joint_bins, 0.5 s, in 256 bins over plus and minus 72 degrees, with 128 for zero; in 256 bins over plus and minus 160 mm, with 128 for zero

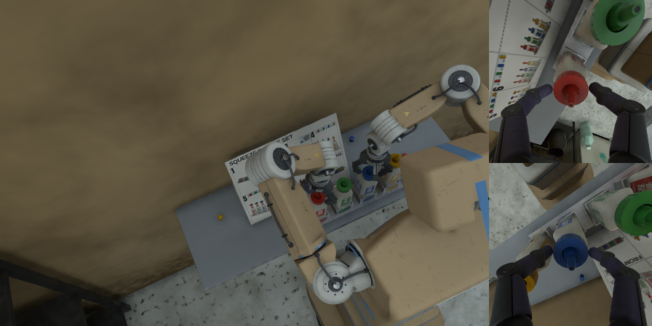R joints 101 -2 -108 99 -71 7 135, 321 -53 975, 0 0 -100, 56 83 0, 51, tips 0 -34 146, 0 34 146. L joints 116 7 -130 115 -47 9 -137, 322 141 974, 0 0 -100, -86 -51 0, 52, tips 0 35 146, 0 -34 146. Torso joints 581. Base. Camera -113 416 2286, 45 -7 -89, -40 -91 -13

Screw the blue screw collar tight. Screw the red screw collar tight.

133 126 121 129 136 132 79 110 128 127 128 128 128 128 125 131 133 128 122 126 177 109 128 128 128 128 128 128 128 128 128 128
